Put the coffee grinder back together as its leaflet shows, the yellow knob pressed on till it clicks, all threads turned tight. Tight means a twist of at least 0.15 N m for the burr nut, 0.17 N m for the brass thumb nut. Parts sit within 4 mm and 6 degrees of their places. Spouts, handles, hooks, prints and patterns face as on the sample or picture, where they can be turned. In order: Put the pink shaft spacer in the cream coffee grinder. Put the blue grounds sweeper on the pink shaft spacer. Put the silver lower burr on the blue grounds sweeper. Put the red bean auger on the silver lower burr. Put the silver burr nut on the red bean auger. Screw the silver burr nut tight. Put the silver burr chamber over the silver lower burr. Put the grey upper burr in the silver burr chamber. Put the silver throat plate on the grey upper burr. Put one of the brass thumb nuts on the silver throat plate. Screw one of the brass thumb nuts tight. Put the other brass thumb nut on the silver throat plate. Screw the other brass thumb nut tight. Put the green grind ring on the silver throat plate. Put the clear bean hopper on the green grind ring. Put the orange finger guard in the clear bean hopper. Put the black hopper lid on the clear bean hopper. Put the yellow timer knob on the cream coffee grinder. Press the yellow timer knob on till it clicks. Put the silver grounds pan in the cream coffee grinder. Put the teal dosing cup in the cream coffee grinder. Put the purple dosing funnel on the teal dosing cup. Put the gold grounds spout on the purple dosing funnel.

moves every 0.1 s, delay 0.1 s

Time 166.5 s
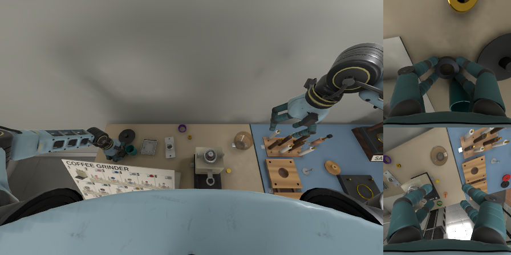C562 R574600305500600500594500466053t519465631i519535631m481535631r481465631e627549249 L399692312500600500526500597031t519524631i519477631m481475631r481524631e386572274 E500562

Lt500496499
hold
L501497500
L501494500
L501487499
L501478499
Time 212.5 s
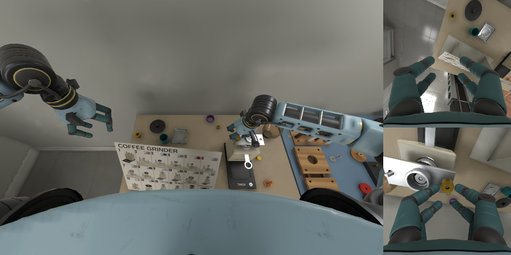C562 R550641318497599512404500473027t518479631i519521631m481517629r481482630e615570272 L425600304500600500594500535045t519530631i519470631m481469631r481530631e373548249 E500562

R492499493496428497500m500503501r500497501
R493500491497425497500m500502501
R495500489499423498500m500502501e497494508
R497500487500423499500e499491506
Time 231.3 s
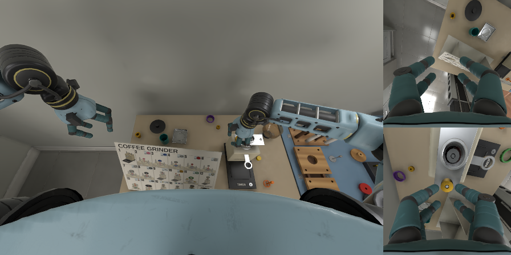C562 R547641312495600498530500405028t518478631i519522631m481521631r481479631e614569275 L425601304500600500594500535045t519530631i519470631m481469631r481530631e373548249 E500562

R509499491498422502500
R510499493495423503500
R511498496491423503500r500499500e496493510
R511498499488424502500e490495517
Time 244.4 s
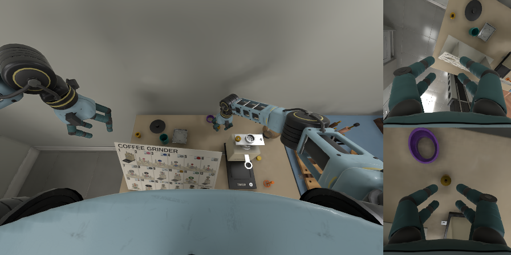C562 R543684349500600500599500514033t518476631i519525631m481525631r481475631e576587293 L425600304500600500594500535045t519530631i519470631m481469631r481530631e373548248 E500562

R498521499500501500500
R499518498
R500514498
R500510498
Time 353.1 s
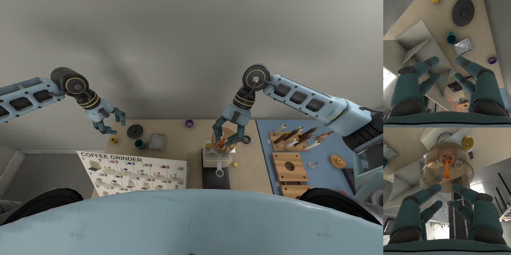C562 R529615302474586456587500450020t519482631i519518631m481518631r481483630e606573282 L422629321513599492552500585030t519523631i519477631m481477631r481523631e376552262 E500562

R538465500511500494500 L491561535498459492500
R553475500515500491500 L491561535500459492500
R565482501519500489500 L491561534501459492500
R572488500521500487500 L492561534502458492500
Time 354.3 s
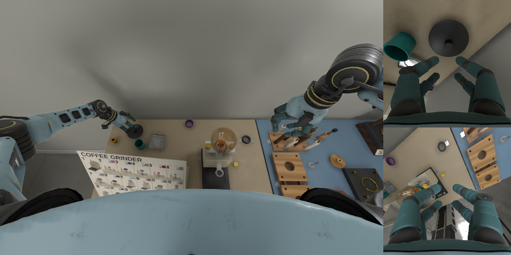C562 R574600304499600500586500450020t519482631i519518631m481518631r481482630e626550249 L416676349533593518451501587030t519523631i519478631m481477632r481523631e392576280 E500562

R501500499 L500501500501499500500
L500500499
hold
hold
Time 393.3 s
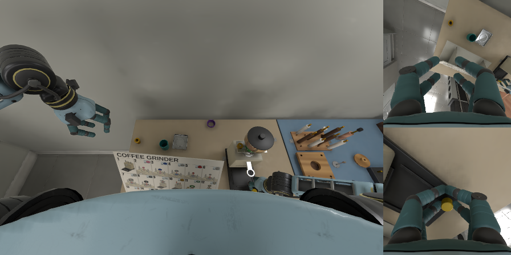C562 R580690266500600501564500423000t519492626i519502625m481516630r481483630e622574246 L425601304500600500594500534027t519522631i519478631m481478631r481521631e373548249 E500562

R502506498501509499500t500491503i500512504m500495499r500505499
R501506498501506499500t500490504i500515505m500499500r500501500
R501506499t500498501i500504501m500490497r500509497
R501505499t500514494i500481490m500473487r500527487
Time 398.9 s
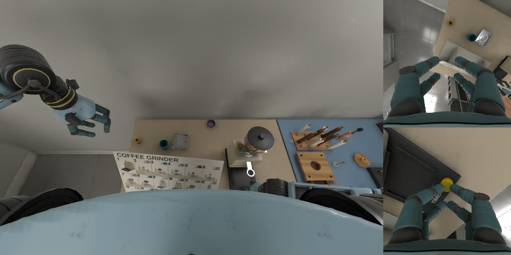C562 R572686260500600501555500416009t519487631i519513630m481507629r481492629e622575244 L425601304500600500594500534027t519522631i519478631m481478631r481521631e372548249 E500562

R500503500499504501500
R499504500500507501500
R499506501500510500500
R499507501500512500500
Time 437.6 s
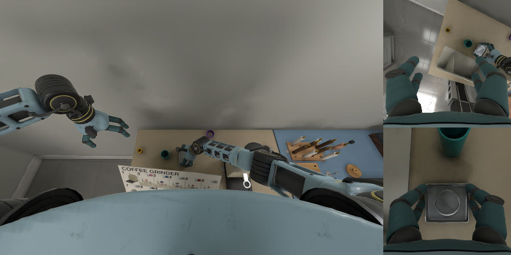C562 R488707311458591500500500600069t519456632i519541632m481552631r481447631e557608273 L426617304500600500594500534102t519559631i519441631m481441631r481559631e373550250 E500562

R501487499
R501476499
R501461499
R501448499e536494505
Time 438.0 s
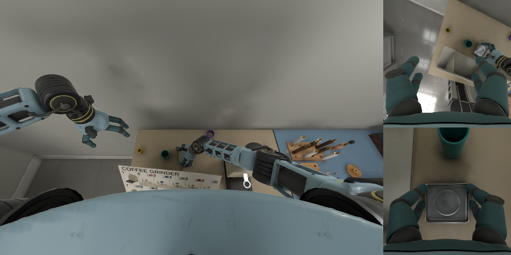C562 R488704311458591500499500600069t519456632i519541632m481552631r481447631e560608273 L426617304500600500594500534102t519559631i519441631m481441631r481559631e373550250 E500562

R501436499
R501428499
R501422499
R501420499
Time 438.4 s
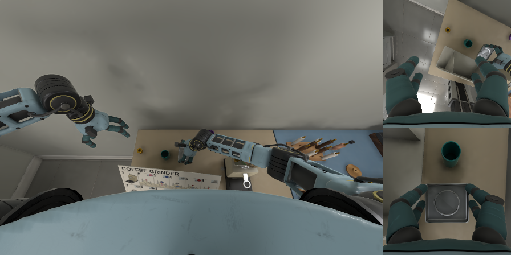C562 R488684311458591500500500600069t519456632i519541632m481552631r481447631e575604276 L425617304500600500594500534102t519559631i519441631m481441631r481559631e373550250 E500562

R501419499
R501419499e518483514
R501419499e513483515
R500420499e509482516
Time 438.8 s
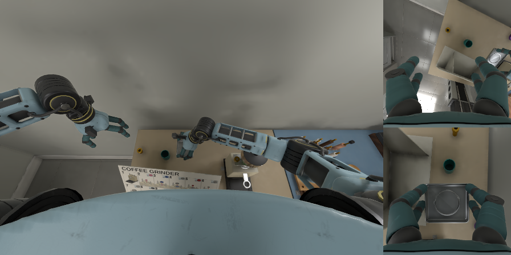C562 R488663311458591501500499600069t519456632i519541632m481552631r481447631e580600279 L425617304500600500594500534102t519559631i519441631m481441631r481559631e373550250 E500562

R501425499e505482517
R501432498e502483516
R501447498
R501462498
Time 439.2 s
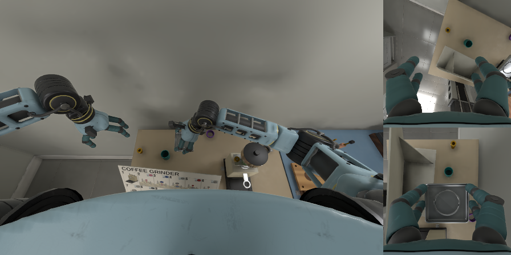C562 R488637311458591500500500600069t519456632i519541632m481552631r481447631e583594284 L425617304500600500594500534102t519559631i519441631m481441631r481559631e373550250 E500562

R501478499
R501488499
hold
hold
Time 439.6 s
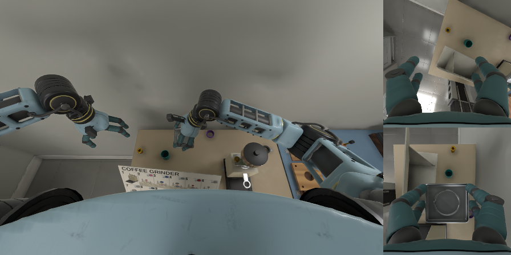C562 R488630311458591500500500600069t519456632i519541632m481552631r481447631e583592286 L425617304500600500594500534102t519559631i519441631m481441631r481559631e373550250 E500562

R501499499
hold
B499500500
B490500500
B475500500
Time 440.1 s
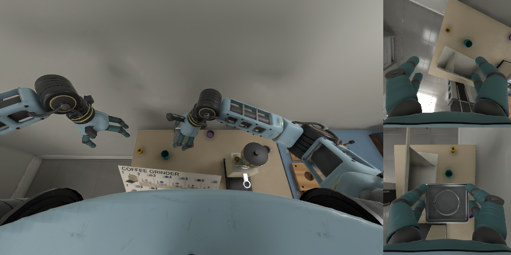C562 R488630310457591500500500600069t519456632i519541632m481552631r481447631e583592285 L425617304500600500594500534102t519559631i519441631m481441631r481559631e373550248 E500562

B462500500
B459499501
B466499501
B481500500
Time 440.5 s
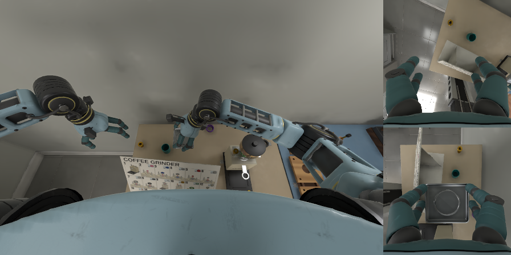C562 R488630309457591500500500600069t519456632i519541632m481552631r481447631e584592285 L425617303500600500594500534102t519559631i519441631m481441631r481559631e373550248 E500562

hold
hold
hold
hold
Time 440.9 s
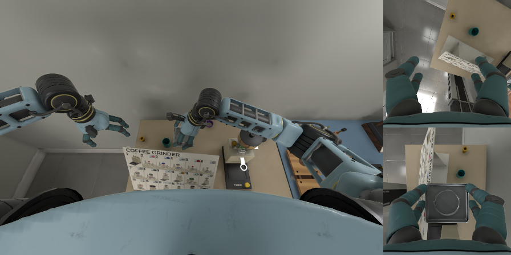C562 R488630312458591500500500600069t519456632i519541632m481552631r481447631e583592287 L425617306500600500594500534102t519559631i519441631m481441631r481559631e373550252 E500562

hold
hold
hold
hold
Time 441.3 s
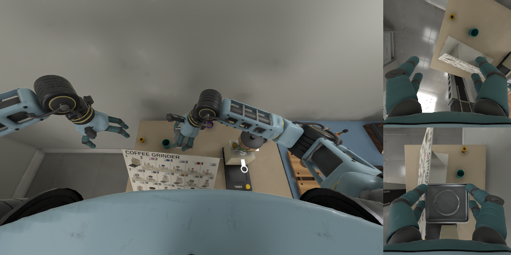C562 R488630310457590500500500600069t519456632i519541632m481552631r481447631e583592286 L425617304500600501594500534102t519559631i519441631m481441631r481559631e373550250 E500562

hold
hold
hold
hold
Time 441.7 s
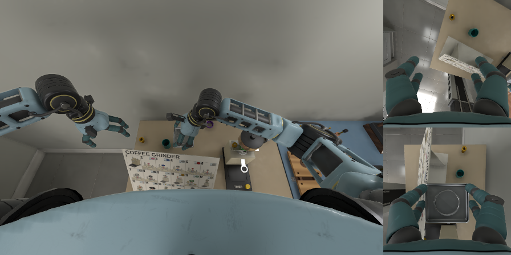C562 R488630311457591500500500600069t519456632i519541632m481552631r481447631e583592285 L425617304500600500594500534102t519559631i519441631m481441631r481559631e373550249 E500562

hold
hold
R501500501
R501499499
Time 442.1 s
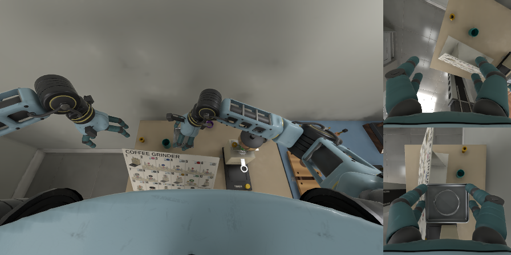C562 R488630311458591500500500600069t519456632i519541632m481552631r481447631e583592286 L425617305500600500594500534102t519559631i519441631m481441631r481559631e373550250 E500562

R504498494500500502500
R507496485500500504500
R514494473500500508500
R520493460500500511500
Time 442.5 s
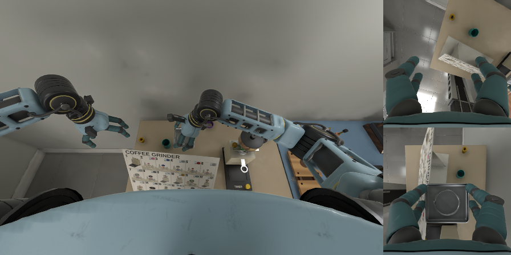C562 R489630309456590500500500600069t519456632i519541632m481552631r481447631e585592285 L425617304500600500594500534102t519559631i519441631m481441631r481559631e373550249 E500562

R528495448500500514500
R533499440500500517500
R536507436500501518500
R536515435500501517500
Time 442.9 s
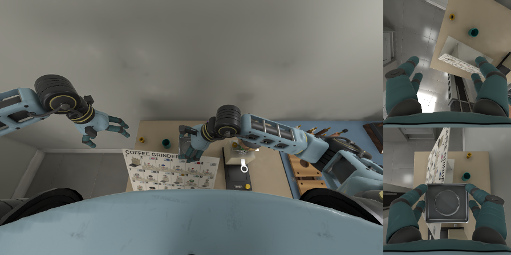C562 R497628294443582501500499600069t519456632i519541632m481552631r481447631e604591268 L425617304500600500594499534102t519559631i519441631m481441631r481559631e373550249 E500562

R536524437500502516500
R536532441500503515500
R537539446500504514500
R538545450500505513500
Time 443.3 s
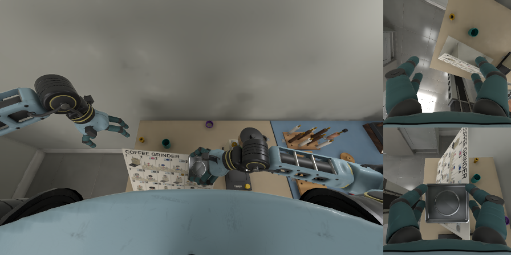C562 R506634278431572502502499600069t519456632i519541632m481552631r481447631e616584253 L425617305500600500594500534102t519559631i519441631m481441631r481559631e373550250 E500562

R539548453500507512500
R541550456501510511500
R544550459501514510500
R548549463502518509500
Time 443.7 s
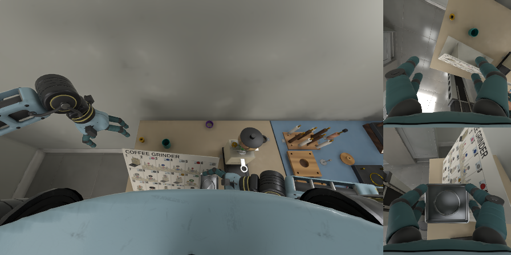C562 R517649263422562508509500600069t519456632i519541632m481552631r481447631e623574243 L425617305500600500594500534102t519559631i519441631m481441631r481559631e373550250 E500562

R551548468502523508500
R553546474502530507500e495512480
R555544483502537505500
R556541492502544503500
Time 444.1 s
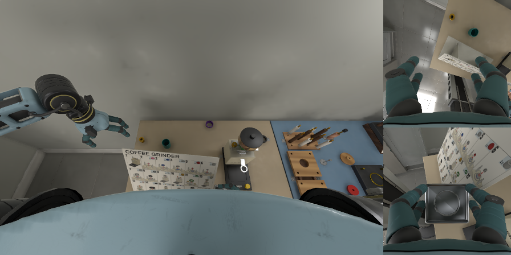C562 R532664254420554526531500595069t519456632i519541632m481552631r481447631e622574237 L425617305500600500594500534102t519559631i519441631m481441631r481559631e373550250 E500562

R554536501502549501500
R550531508502552500500
R544526515502554500500
R539523521501554499500
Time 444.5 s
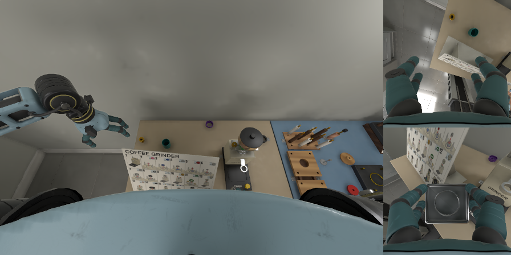C562 R548675253439550561571501570069t519456632i519541632m481552631r481447631e618581229 L425617305500600500594500534102t519559631i519441631m481441631r481559631e373550250 E500562

R534520527500552499500
R528518533500547499500
R521516537500537500500
R514514539500527500500
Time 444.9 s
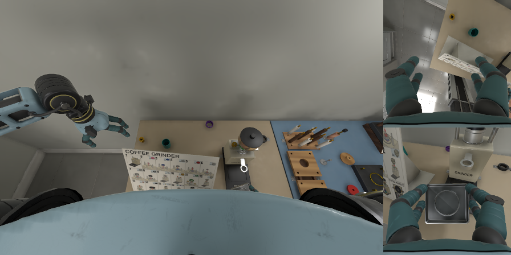C562 R561682261479550584597500524069t519456632i519541632m481552631r481447631e611589222 L425617305500600500594500534102t519559631i519441631m481441631r481559631e373550251 E500562

R507511534500516501500
R503508527
R500504516
hold
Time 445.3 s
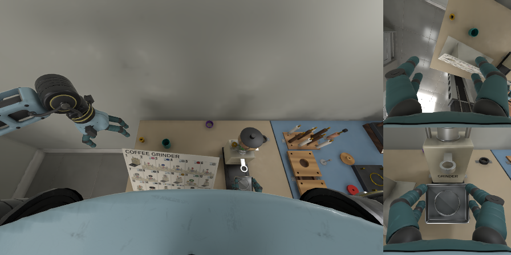C562 R565686272499549587600500501069t519456632i519541632m481552631r481447631e607595221 L425617305500600500594500534102t519559631i519441631m481441631r481559631e373550250 E500562

R500500503500501500500
hold
hold
hold
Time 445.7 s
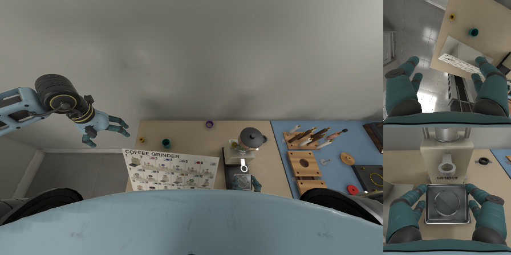C562 R565686274500549587600500500069t519456632i519541632m481552631r481447631e606595222 L425617305500600500594500534102t519559631i519441631m481441631r481559631e373550250 E500562

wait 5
R499500499
hold
hold
hold
R500501503
R500502507
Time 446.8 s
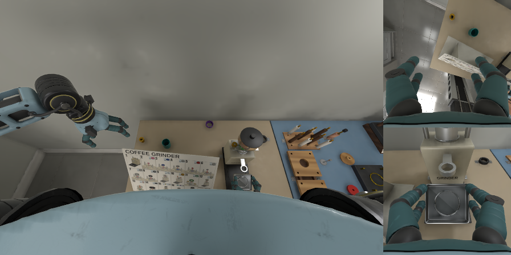C562 R565686274500549587600500500069t519456632i519541632m481552631r481447631e606595222 L425617305500600500594500534102t519559631i519441631m481441631r481559631e373550250 E500562

R500504513499499500500
R500506519
R500507524
R500507527
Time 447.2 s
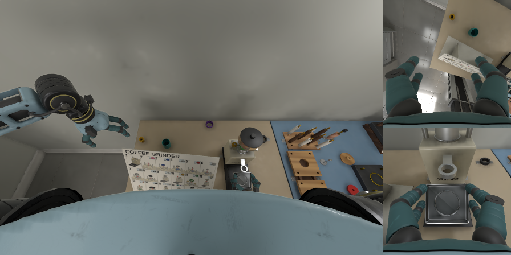C562 R565688278500550587600500500069t519456632i519541632m481552631r481447631e605597224 L425617305500600500594500534102t519559631i519441631m481441631r481559631e373550250 E500562

R500508527
R501508525
R501509519
R500509513
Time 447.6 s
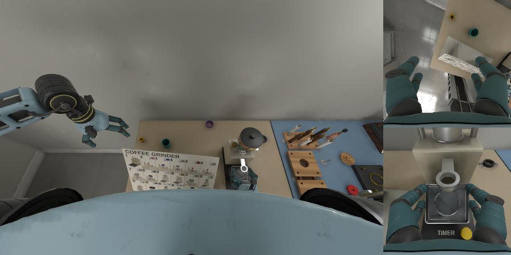C562 R565690285500550587600500500069t519456632i519541632m481552631r481447631e604598226 L425617305500600500594500534102t519559631i519441631m481441631r481559631e373550250 E500562

R500511506
R500511503
R500509500
R500507499
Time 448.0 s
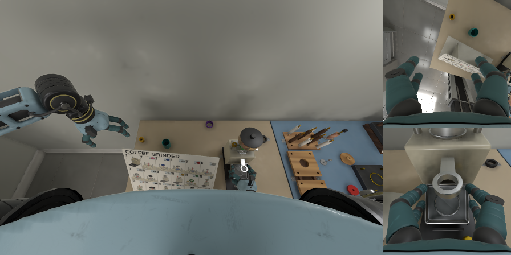C562 R565693289500550587600500500069t519456632i519541632m481552631r481447631e602601227 L425617305500600500594500534102t519559631i519441631m481441631r481559631e373550250 E500562

hold
hold
hold
hold
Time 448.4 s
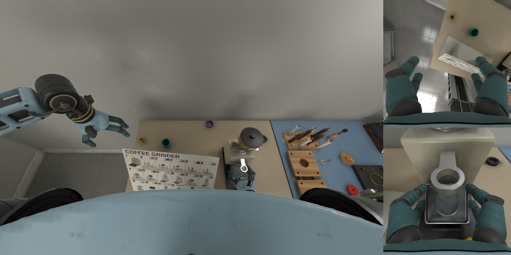C562 R565695289500550586600500500069t519456632i519541632m481552631r481447631e601602228 L425617305500600500594500534102t519559631i519441631m481441631r481559631e373550250 E500562

hold
R500501499
R500502499
R500504499
R500506499
R501507499
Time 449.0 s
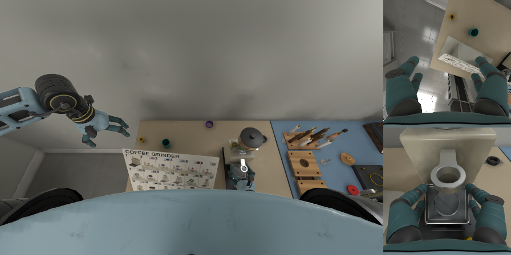C562 R564696289500550586600500500069t519456632i519541632m481552631r481447631e600602228 L425617305500600500594500534102t519559631i519441631m481441631r481559631e373550250 E500562

R501507500
R501507500
R500507499
R500508499
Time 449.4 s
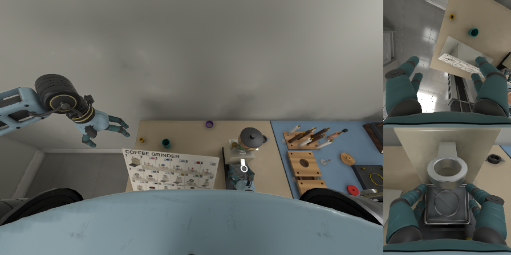C562 R565698289500550587600500500069t519456632i519541632m481552631r481448631e599603228 L425617305500600500594500534102t519559631i519441631m481441631r481559631e373550250 E500562

R500508499
R500508499
R500508499
R500508499
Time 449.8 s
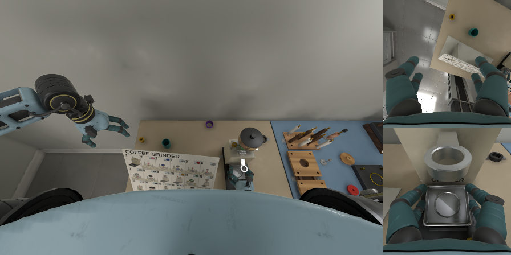C562 R565701289500550587600500500069t519456632i519541632m481552631r481448631e597605229 L425617305500600500594500534102t519559631i519441631m481441631r481559631e373550250 E500562

R500507499
R500506499
R500505499
R500500499m500487501
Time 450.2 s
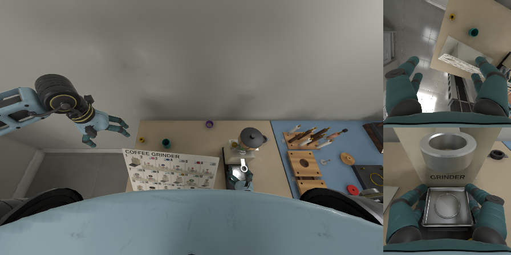C562 R565703289500550587600500500069t519456632i519541632m481553631r481448631e595606229 L425617305500600500594500534102t519559631i519441631m481441631r481559631e373550250 E500562

Rr500511501
hold
hold
hold
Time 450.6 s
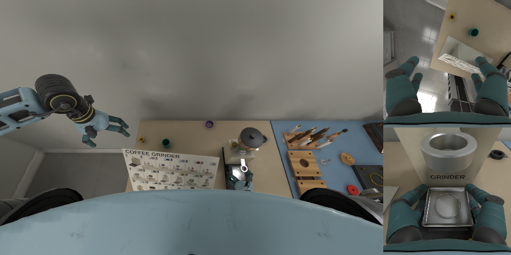C562 R565703289500550586600500500069t519456632i519541632m481553631r481448631e595606229 L425617305500600500594500534102t519559631i519441631m481441631r481559631e373550250 E500562

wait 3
R500502499
R501503498
R501504498
hold
hold
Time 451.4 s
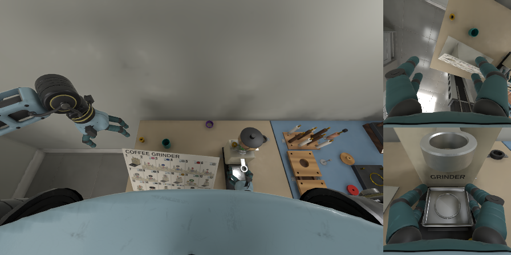C562 R565703289500550587600500500069t519456632i519541632m481553631r481448631e595606229 L425617305500600500594500534102t519559631i519441631m481441631r481559631e373550251 E500562

R501500500
hold
hold
hold
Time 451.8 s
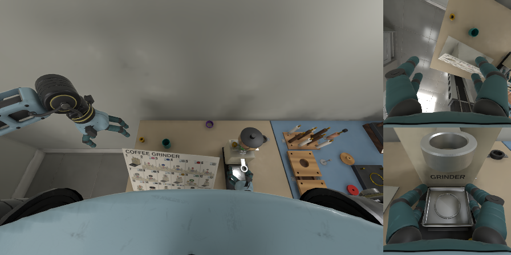C562 R565703289500550587600500500069t519456632i519541632m481553631r481448631e595606229 L425617305500600500594500534102t519559631i519441631m481441631r481559631e373550251 E500562

hold
R500501499
R500500500
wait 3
L504503502501496500500t500497500i500504500m500503500r500497500
Rt500497500i500503500m500490501r500508501 L507505504501493501500t500488500i500512500m500512500r500489500
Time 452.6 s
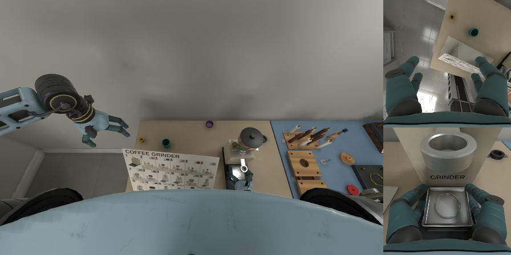C562 R565703289500550586600500500069t519456632i519541632m481552631r481448631e595606229 L425617305500600500594500534102t519559631i519441631m481441631r481559631e373550250 E500562

Rt500491500i500510500m500498501r500501501e496501490 L507505504i500512500r500489500
Rt500487500i500515499m500504500r500495500e491501479 L505503502t500489500i500512500m500511500r500489500
Rt500489499i500514499m500505500r500494500e486501471 Lt500489500i500512500m500511500r500489500
Rm500505500r500494499e482502468 L501500499t500489500i500512500m500511500r500489500
